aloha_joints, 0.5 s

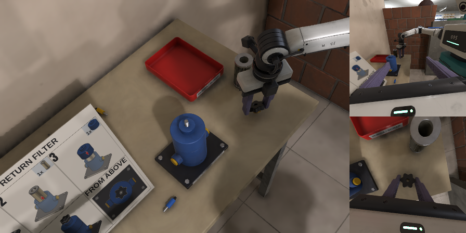R joints 103 59 -108 97 -87 80 74, 489 -340 891, 6 -2 -100, -60 -80 -2, 51. L joints 47 52 -20 91 -44 87 -51, 445 182 1128, -7 -98 -20, -99 5 11, 128. Torso joints 331. Camera 305 171 1695, 38 -38 -84, -81 -57 -12
[0.816, 0.912, -0.341, 1.582, -0.763, 1.525, -0.898, 1.00, 1.797, 1.030, -1.891, 1.699, -1.527, 1.394, 1.295, 0.40, 0.331]

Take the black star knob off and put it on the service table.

[0.816, 0.912, -0.341, 1.582, -0.763, 1.525, -0.898, 1.00, 1.807, 1.121, -1.933, 2.030, -1.894, 1.297, 1.446, 0.32, 0.331]
